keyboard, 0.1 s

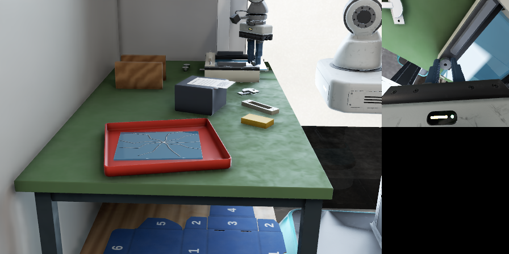R 214 330 1549, 0 100 0, -60 0 80, 22. Base. Camera 402, 0 34 94, 100 0 0

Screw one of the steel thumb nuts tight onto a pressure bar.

> e12 x5
